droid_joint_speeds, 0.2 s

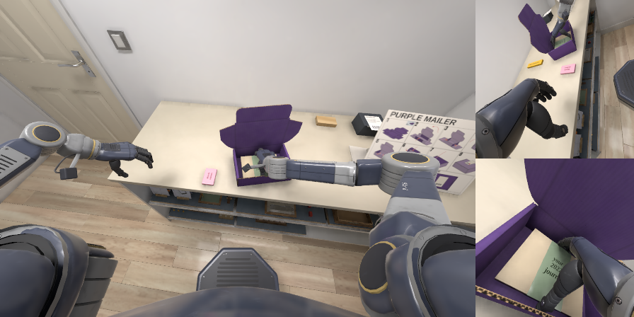R joints 38 70 -117 95 17 -54 87, 521 -104 20, 11 1 -99, 99 10 11, 96, tips 16 -26 117, 22 110 121, 5 109 123, -12 109 121, -29 105 102. L joints 88 89 -99 92 123 -62 -67, 411 364 164, 0 0 -100, -50 87 0, 68, tips 15 -5 124, 21 -88 125, 4 -88 125, -12 -89 122, -27 -91 109. Torso joints 601. Base. Head 0 54. Camera 106 1 652, 59 0 -81, 0 -100 0

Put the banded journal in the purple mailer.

[-0.08, 0.05, 0.04, -0.08, 0.26, 0.01, -0.13, 0.00, 0.014, -0.065, -0.015, 0.002, 0.079, -0.015, -0.002, 0.030, 0.000, -0.003, 0.043, -0.009, 0.000, 0.000, 0.000, 0.00, 0.00, 0.00, 0.00, 0.00, 0.00, 0.00, 0.29, 0.000, 0.000, 0.000, 0.000, 0.000, 0.000, 0.000, 0.000, 0.000, 0.000, 0.000, 0.000, 0.000, 0.000, 0.000, 0.000, 0.000, 0.000, 0.00, 0.00, 0.00]
